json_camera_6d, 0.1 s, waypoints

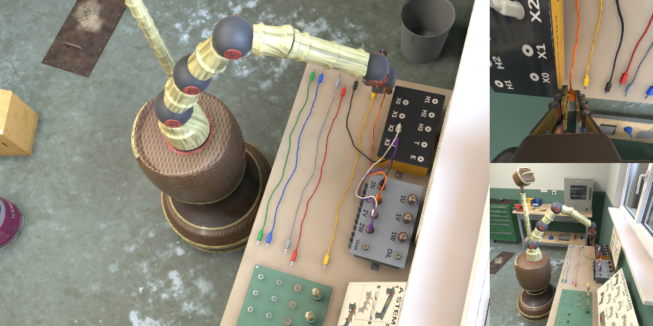R 456 -249 1859, 34 6 94, -93 -13 35, 12. Camera 1788, -17 -36 -92
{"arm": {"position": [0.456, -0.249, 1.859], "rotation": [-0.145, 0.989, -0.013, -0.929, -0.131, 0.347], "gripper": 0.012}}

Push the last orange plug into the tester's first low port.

{"arm": {"position": [0.453, -0.291, 1.783], "rotation": [0.099, 0.849, -0.520, -0.969, 0.200, 0.142], "gripper": 0.000}}
